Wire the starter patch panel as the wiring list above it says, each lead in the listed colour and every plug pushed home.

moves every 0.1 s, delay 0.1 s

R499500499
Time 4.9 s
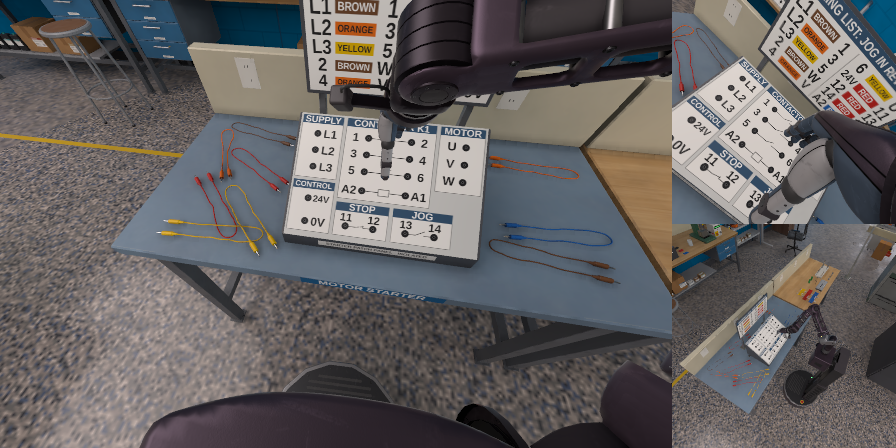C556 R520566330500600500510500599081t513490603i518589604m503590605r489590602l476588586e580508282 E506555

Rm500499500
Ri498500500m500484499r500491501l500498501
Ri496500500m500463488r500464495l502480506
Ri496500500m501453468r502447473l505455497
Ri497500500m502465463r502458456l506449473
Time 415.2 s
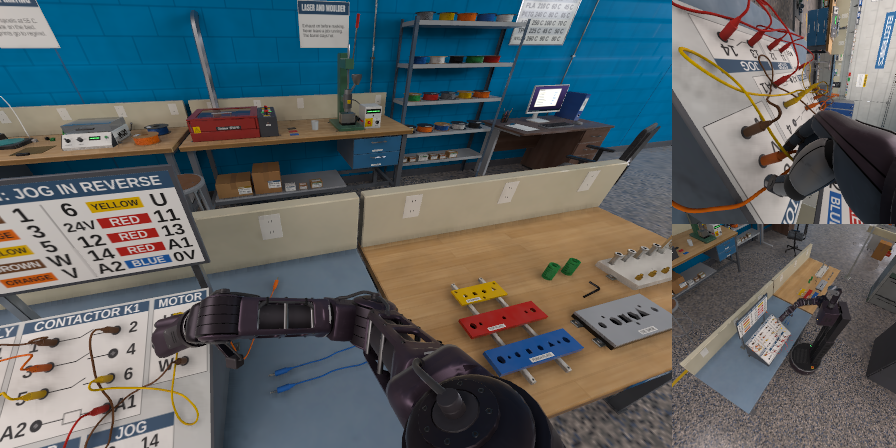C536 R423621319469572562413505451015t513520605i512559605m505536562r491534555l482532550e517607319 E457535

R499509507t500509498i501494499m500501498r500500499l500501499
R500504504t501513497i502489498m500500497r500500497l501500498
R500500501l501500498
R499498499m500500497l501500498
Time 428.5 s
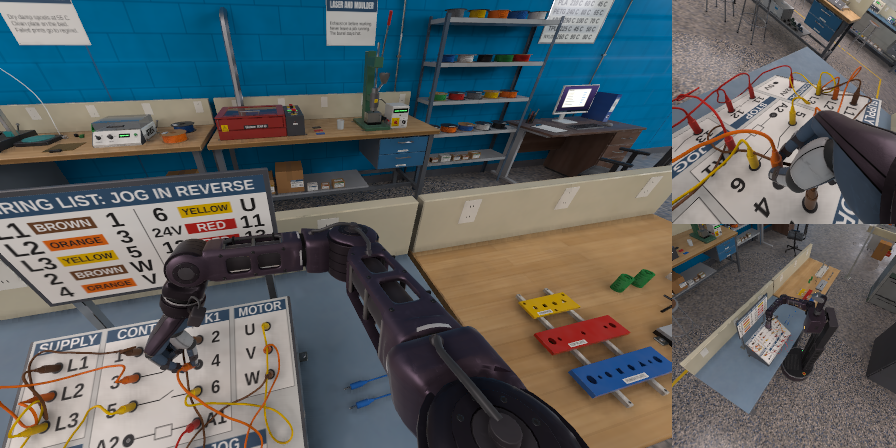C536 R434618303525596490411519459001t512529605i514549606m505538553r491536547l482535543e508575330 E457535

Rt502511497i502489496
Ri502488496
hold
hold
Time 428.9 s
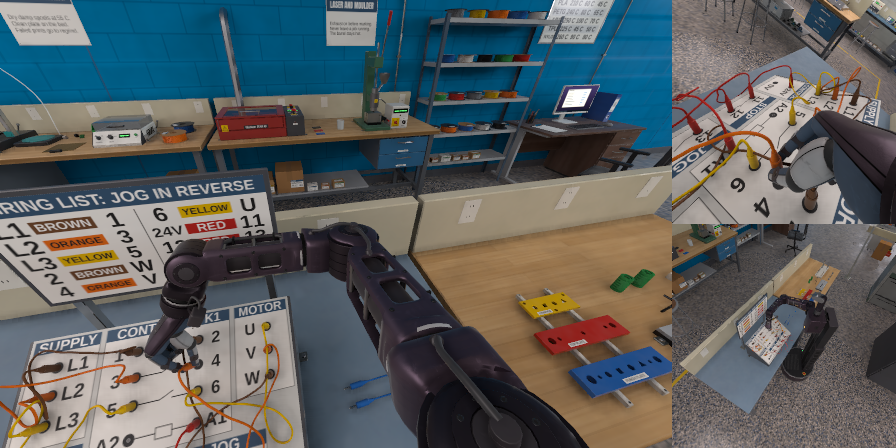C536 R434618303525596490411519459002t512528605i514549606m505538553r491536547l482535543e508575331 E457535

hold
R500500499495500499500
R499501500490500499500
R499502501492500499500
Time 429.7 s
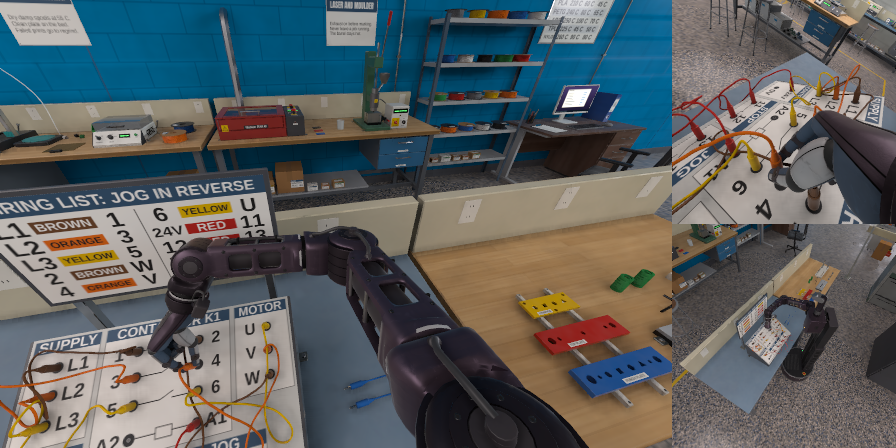C536 R434619304526595481411516457002t512528605i513549606m505538553r491537547l482535543e508577330 E457535

R499505503
Rt502514495i502486495
Rt502517494i503484494
Rt502519494i503482493
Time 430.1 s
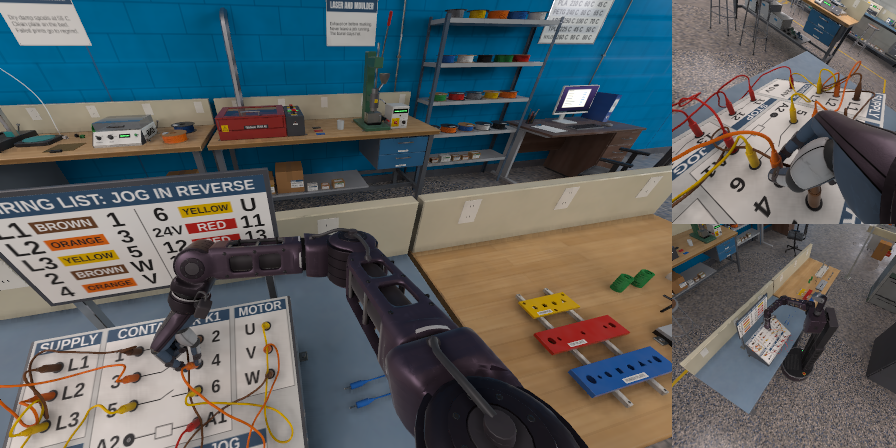C536 R433621305526595481411516457002t512529605i513549606m505538553r491537547l482535543e508578330 E457535

Rt503520492i504480491
Rt503522491i503478490
R500501500t504523490i505477489
R500503501
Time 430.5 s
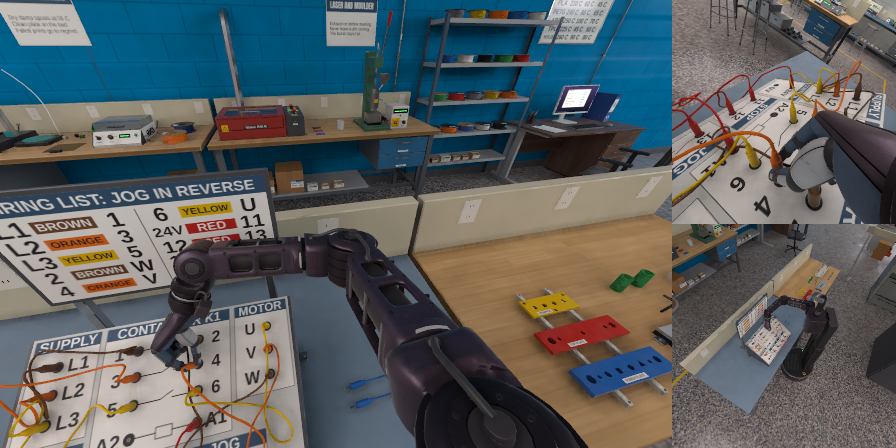C536 R433621305526595481411516457002t511529605i514548606m505538553r491537547l482535543e508578330 E457535

R500504501
R500505502
R500506502
R500506503
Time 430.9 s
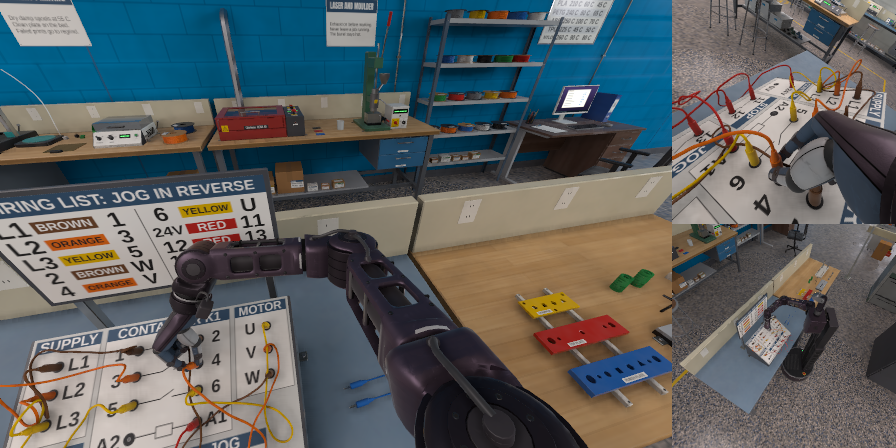C536 R433622306526595481411516457002t512529605i513548606m505538552r491537547l482535543e507578330 E457535

R500505503
hold
R500503501
hold
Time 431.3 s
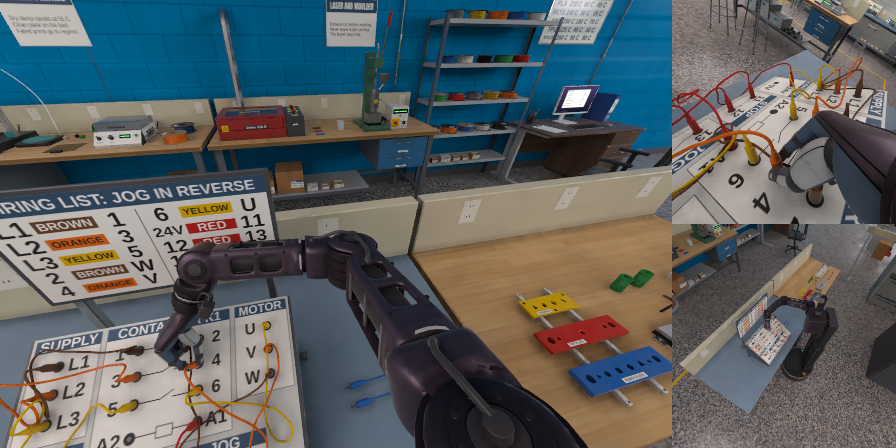C536 R433623306526595481411516457002t512529605i513548606m505538552r491537547l482535543e507579330 E457535

hold
R500501500t503521492i504480491m500499501r500499500
R500499498t502511496i502490496m500500502r500498503l500500501
R500498498t501496499i500505499m500497506r500498506l501498505
R500497497501500501500t501491500i499510500m500499509r500498507l501498506
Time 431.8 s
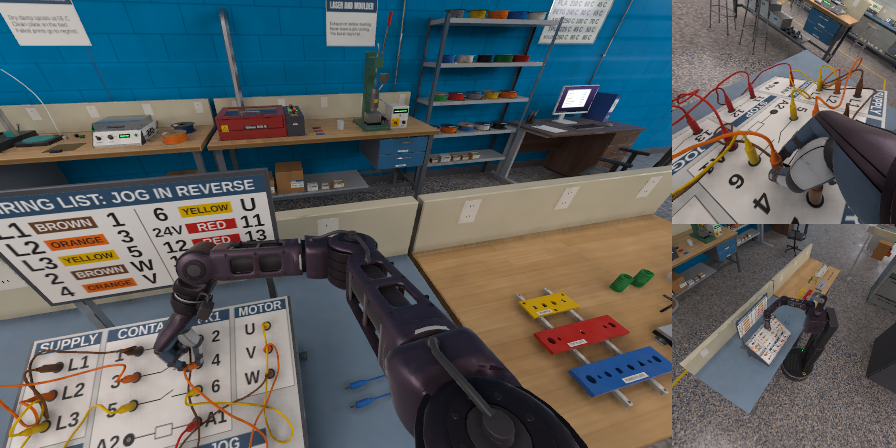C536 R433623305526595481411516457002t511529605i513549606m506538553r491535549l482535544e508579330 E457535

R501491494506498504500t501491500i499511500m500499508
R503487490512497508500i499507500m499501506l500500503
R505486489515496510500t500498500i500502500m499501504r500500501
R506488491516496511500m500500501r500500501
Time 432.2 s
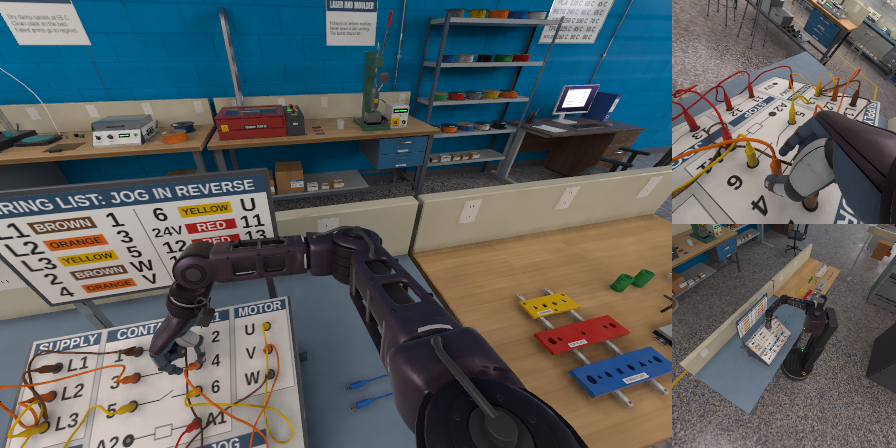C536 R434619304519598493411514456016t512520604i512559605m505537563r491533555l482533550e510577330 E457535

R507493495517496511500i500499500m500500499
R508497498517496511500e516494504
R509500500516496510500
R508500501514496510500
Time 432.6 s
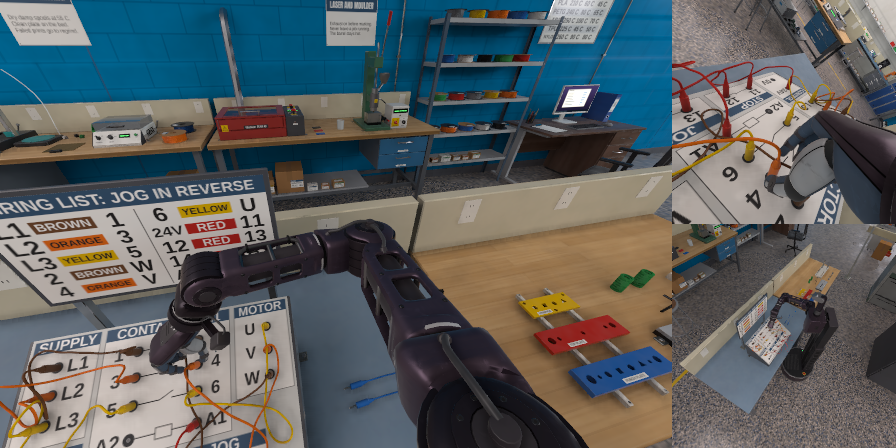C536 R436617303503599516412511454015t512520604i513559605m505537562r491533556l482533550e515574332 E457535

R505502501509497506500
R502503501
R500507503
R499510505
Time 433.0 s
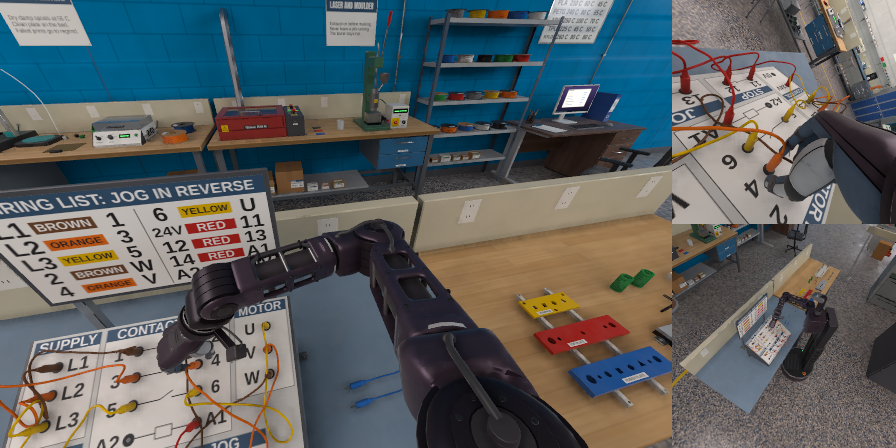C536 R438618304495596527413509452016t512520604i513560606m505537562r491533556l482533550e519574333 E457535

R499512506
R499515508
R499513508500501499500
Ri500498500
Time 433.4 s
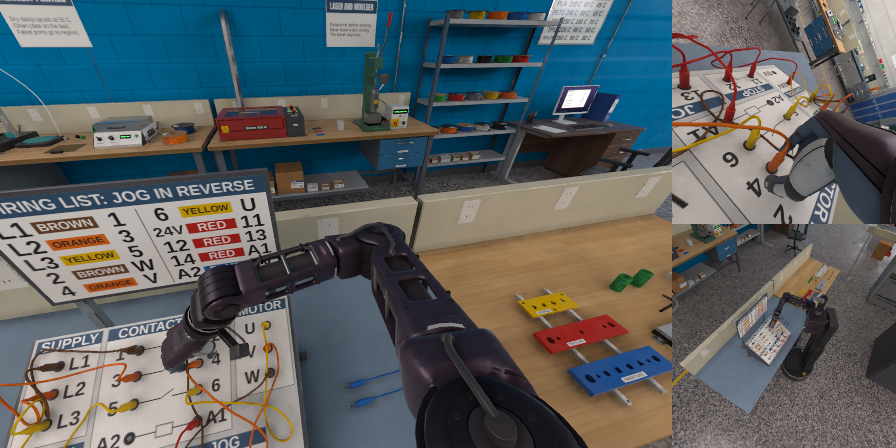C536 R437620307494596526413508451016t512520604i513559605m505537562r491533556l482533550e520576334 E457535

R501506504
R501502502
R500499500
R497498497
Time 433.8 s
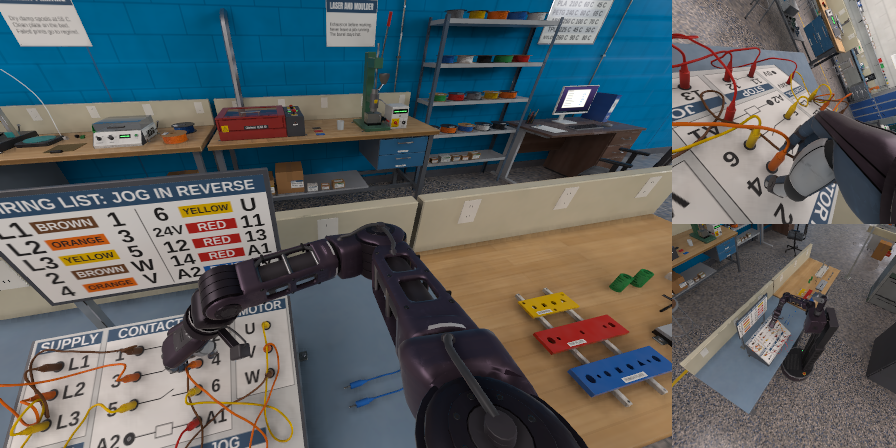C536 R437620306494596526413508452016t512520604i513560605m505537562r491533556l482533550e520576333 E457535

R493499494i499496500
R489499492
R491499494i500499500
Ri500501500
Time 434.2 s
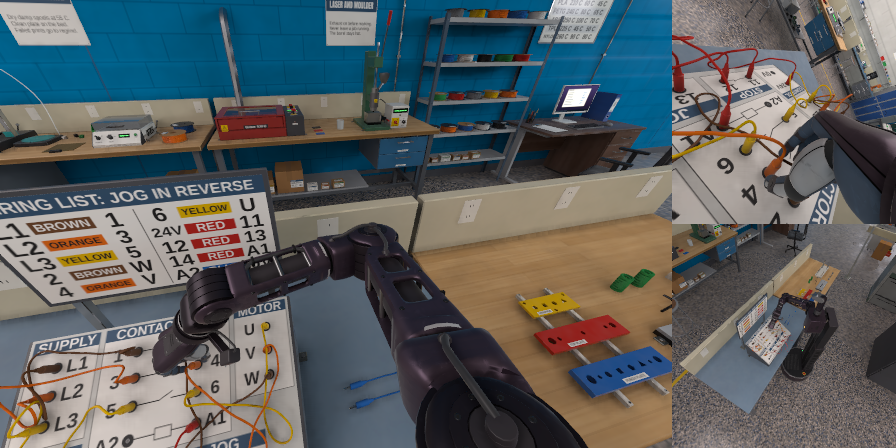C536 R435619304496596527413509452015t512520604i512557605m505537562r491533556l482533550e517576332 E457535

R500500498
Ri500501500
hold
hold
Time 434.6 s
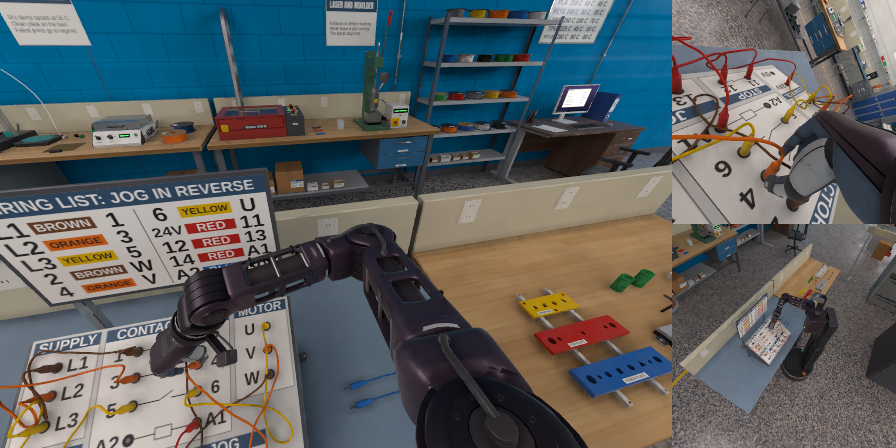C536 R434619303496596527412509452015t512520604i513558605m505537562r491533556l482533550e516576332 E457535

hold
R499500498
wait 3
R505487493500499500500
R512475488500496499500
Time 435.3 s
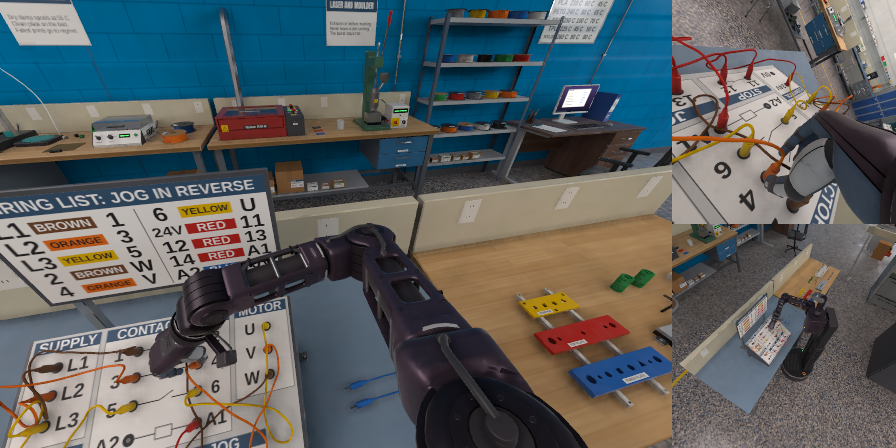C536 R434619303496596526413509452015t512520604i513558605m505537562r491533556l482533550e516576332 E457535

R524468487500490498500
R534469491500484496500
R542473497500481495500
R546478502500480495500
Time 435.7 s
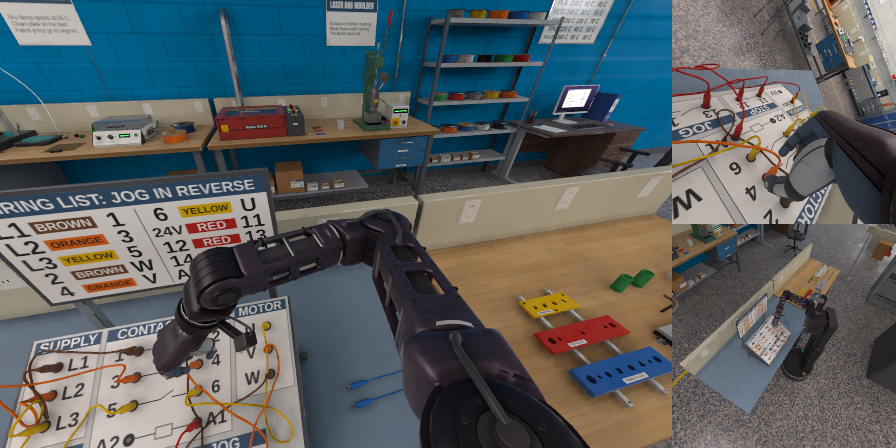C536 R445607299495596526421512439015t512520604i513558605m505537562r491533556l482533550e521569334 E457535

R548485505500481495500
R549491506499481495500
R549500506499480495500
R549509506499480495500
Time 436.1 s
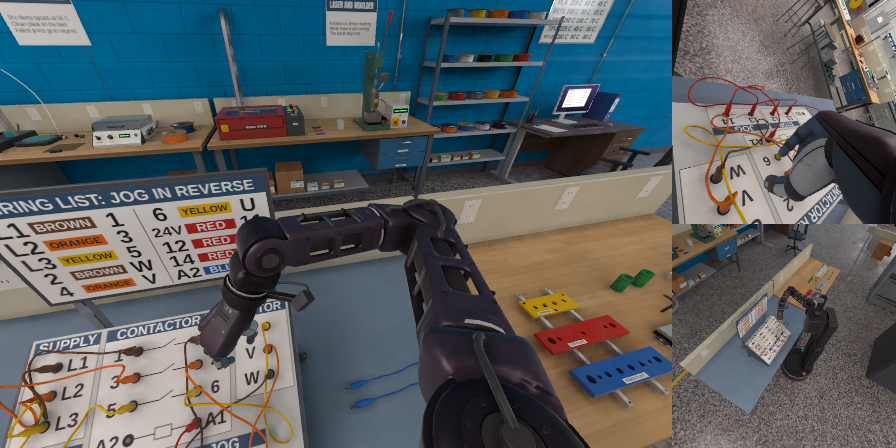C536 R464602302494597524441516421015t512520604i513558605m505537562r491533556l482533550e537564334 E457535

R546519506500481495500e541499489
R543525506500481495500
R541531506498481498500
R539534506496481502500
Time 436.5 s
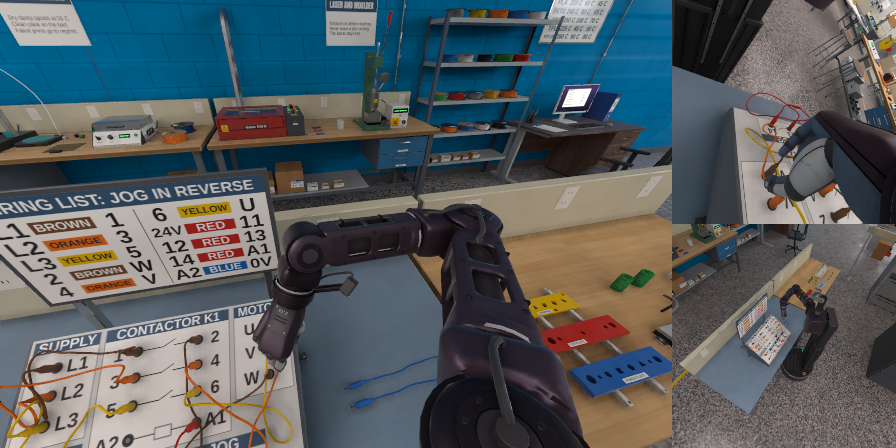C536 R483610305493597522466518408015t512520604i513558605m505537562r491533556l482533550e553564330 E457535

R536537506496482505500
R534539505496482506500
R532541505495482507500
R530541505495482507500
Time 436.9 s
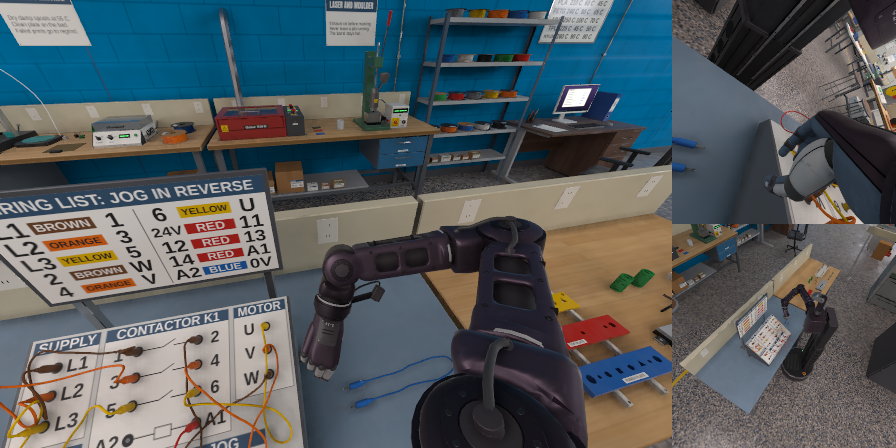C536 R497625307482598512489510401015t512520604i513558605m505537562r491533556l482533550e567566323 E457535

R530543505495482507500
R529543505496482507500
R526543505496482507500
R522542504496483506500
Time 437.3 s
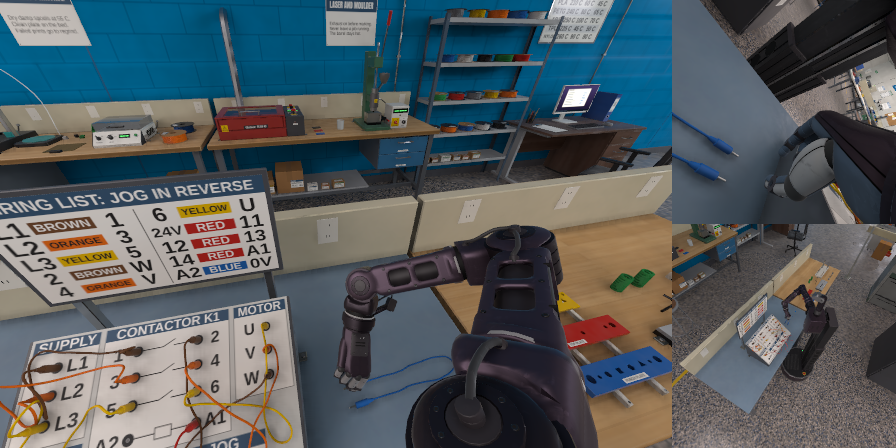C536 R509643309470595499513503401015t512520604i513558605m505537562r491533556l482533550e572568320 E457535

R516538503497487505500
R510531501498491503500
R504518500
R501506499500498500500
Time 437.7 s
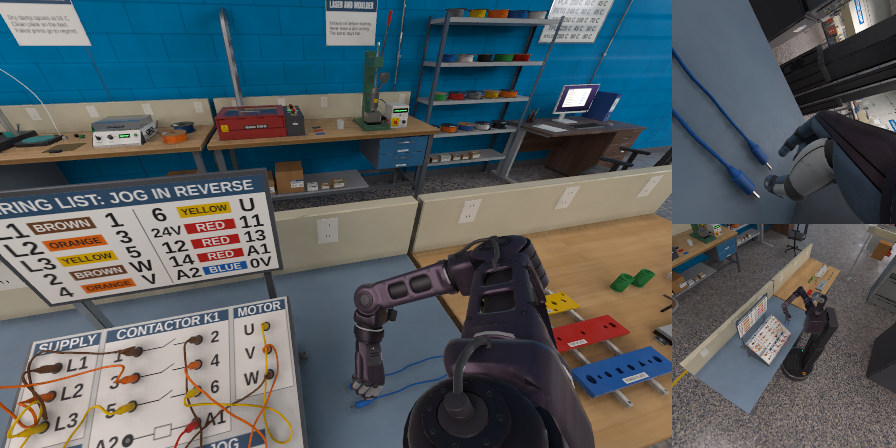C536 R515657310465593489530499405015t512520604i513558605m505537562r491533556l482533550e569573321 E457535

hold
hold
R499500500
R499500500
R500503497499500500500t500501500
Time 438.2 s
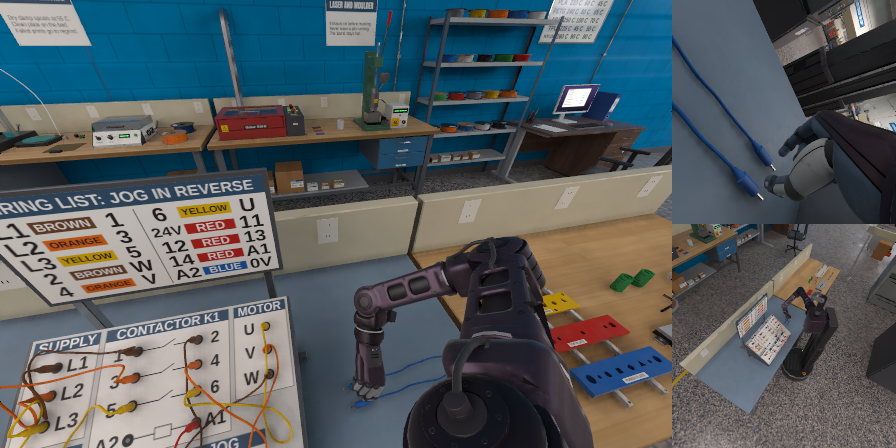C536 R515658310466593489530500405015t512520604i513558605m505537562r491533556l482533550e568574321 E457535

R502508491497500500500
R503513488497500500500t500503499i500497499
R503515490498500500500t501507498i501492498m500500498r500501498l500500499
R501514495499500500500t500502500i500497500m500499500r500501500e494506502
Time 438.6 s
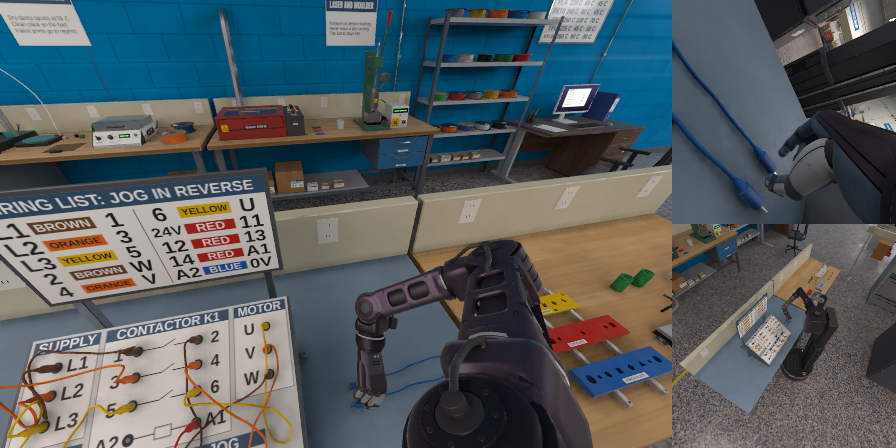C536 R516662307465593486531497405012t513522604i513557605m505537562r491533556l482533550e568576321 E457535

R500513498t500505499i500495499m500500499r500500499e493505503
R499510499t499497501i499504501m500500501r500500501l500500501
Rt500497501
Rt501500502i500499501
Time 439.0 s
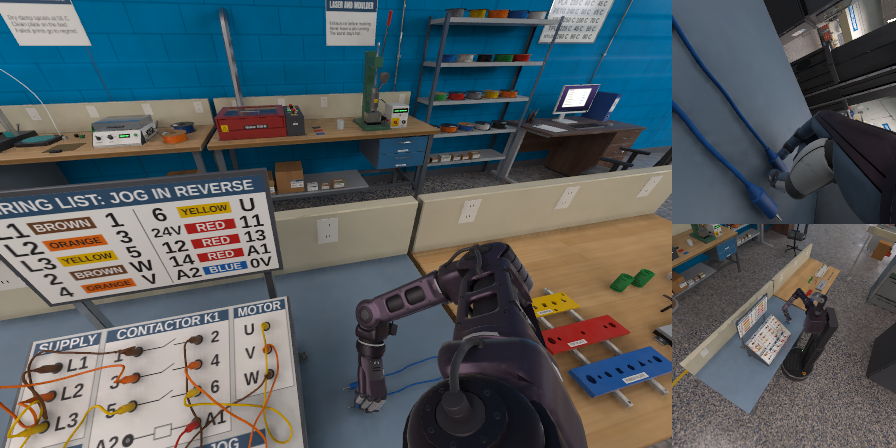C536 R517666307465593485530496405007t512526603i513554605m505536562r491534555l482533550e565578322 E457535

hold
Rt501502501i500495500
Rt502504500i501495500
Rt502505500i501494500
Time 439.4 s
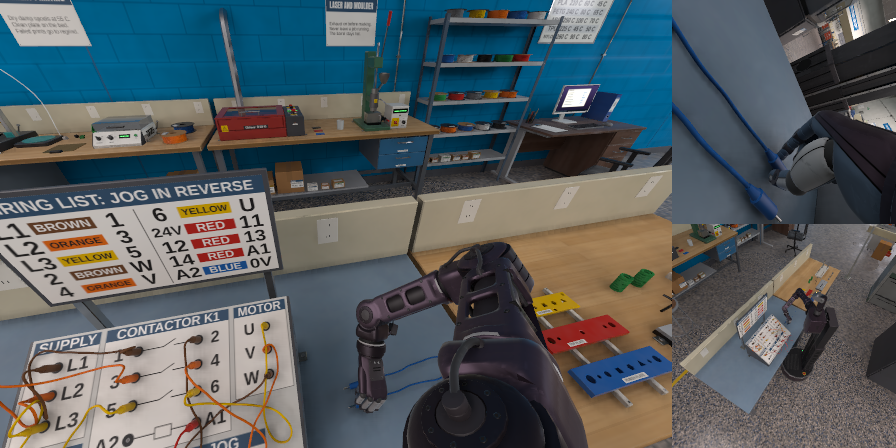C536 R517666307465593485530496405005t511527604i513552606m505536562r491534556l482533550e566578322 E457535

Ri501494500
Rt502502500i501497499
Rt502507498i501492497m500500499r500500499l501500499
Rt503512496i502487495m500500497r500500497l501500498
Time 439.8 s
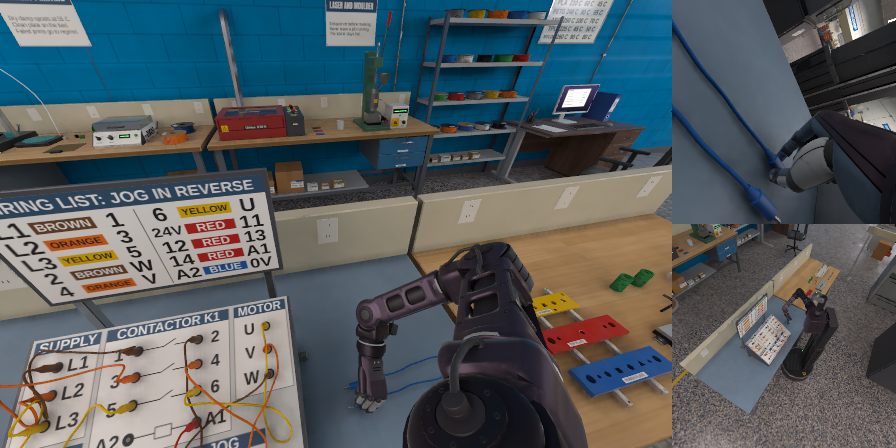C536 R517666307465593485530496405003t511528605i513551606m505537562r491534556l482533550e566578322 E457535

Rt503514495i502485495
Rm500500497l501500498
Rt503514495m500500497r500500498l501500498
Rr500500498
hold
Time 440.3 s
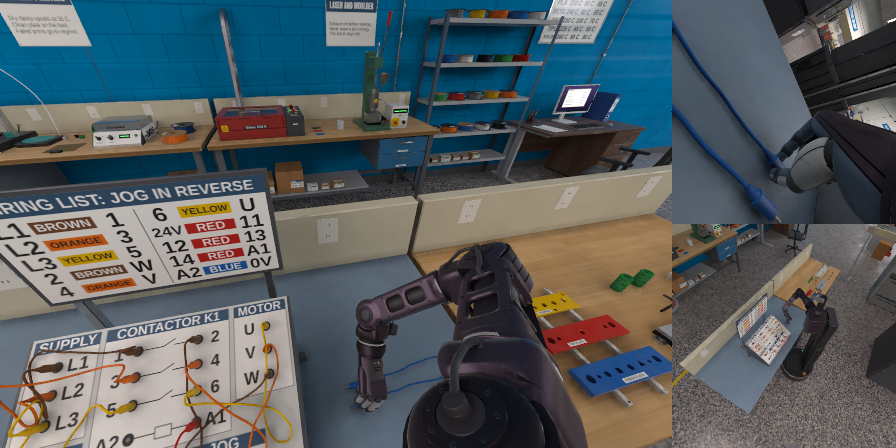C536 R517666307465593485531496405001t511529604i513549606m505537558r492534552l483533547e565578322 E457535

Rm500500497r500500498l500500498
hold
R497499500500502500500t504520492i504481491r500500498l500500498
R495491501500506500500t504521492i504480491m500500498r500501498
R492487503501511500500t503518493i503482492m500501498l500501498
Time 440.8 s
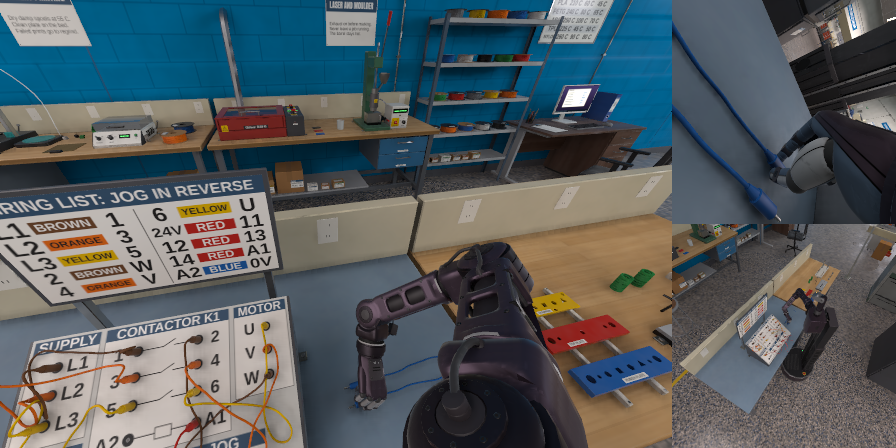C536 R516665307465593485529495404001t511529604i513549605m505537555r492534550l482533545e566578322 E457535

R489488505501516500500t503512496i502489496r500501498
R486492506501519500500t503510497i499491497
R485496507501520500500t506509497i495491496r500501499l500501499
R484499507501519500500i499490496
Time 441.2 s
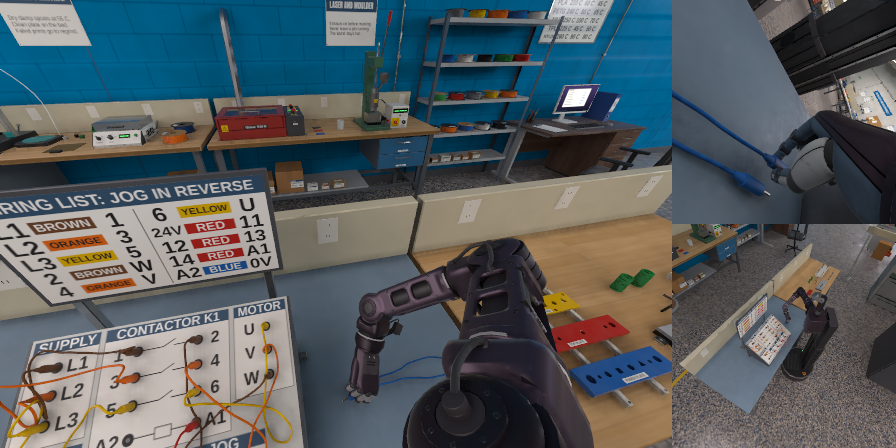C536 R512661309463593495506497400001t510530604i515549606m505538553r492535547l482534543e568575321 E457535

R484499507501519501500
R484499507501519501500
R484500507501519500500
R484500507501519500500t500511497i501490497
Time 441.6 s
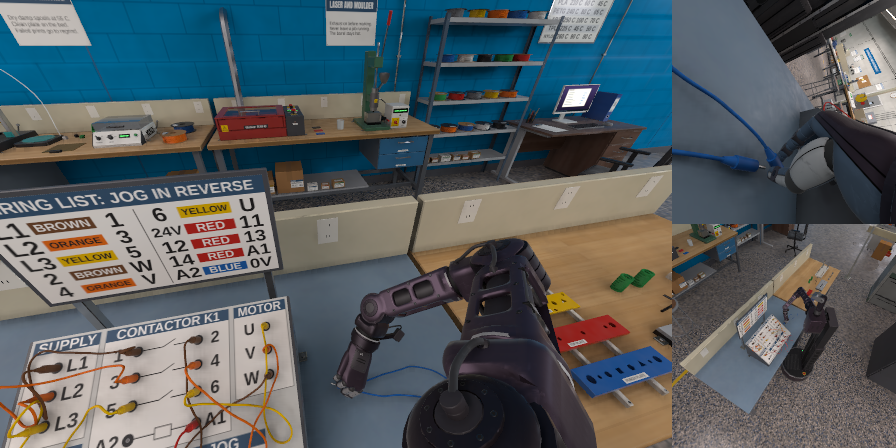C536 R505661313463593506480498402002t514529604i513549605m505538553r492536547l482535543e569575320 E457535

R484500507501519501500
R484500507501519501500
R484500507501519500500
R484502507502519500500
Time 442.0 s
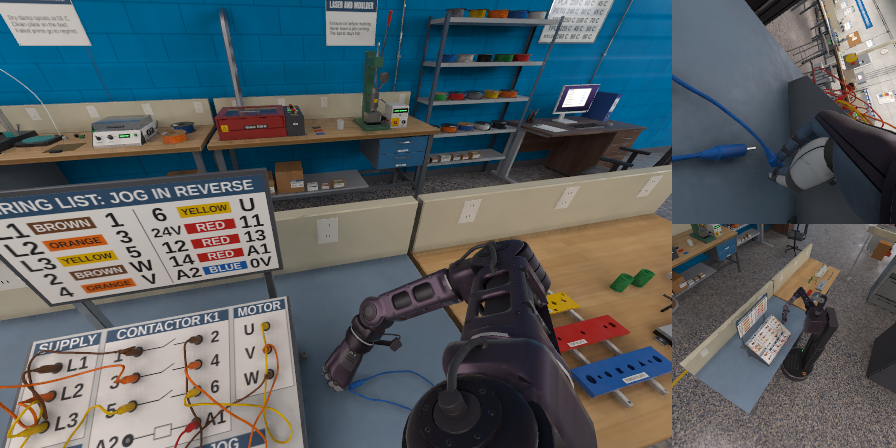C536 R499661316465592517454499411002t512529605i513550606m505538553r492536547l482535543e569575320 E457535

R484505506502519500500
R486508505501518501500
R490511503501516501500
R495511501501511500500
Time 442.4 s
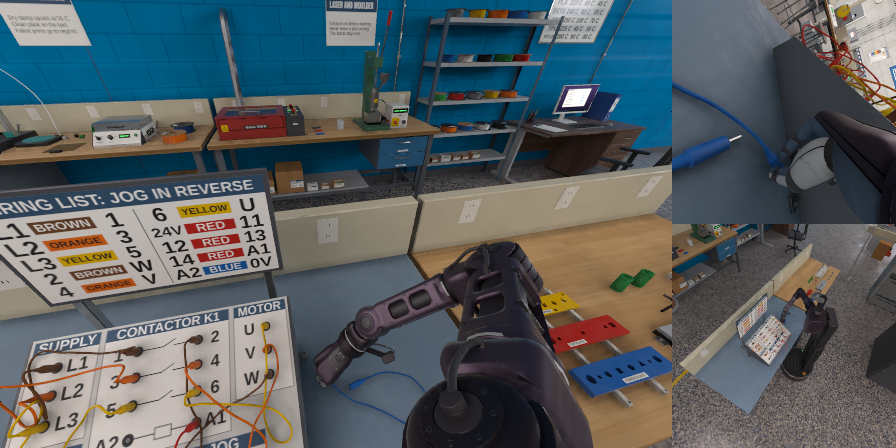C536 R494664319471592526433500426002t512529605i513550606m505538553r492536547l482535543e568577321 E457535

hold
R499502499500501500500
Rt501513496i502488496
Rt501515495i502486495
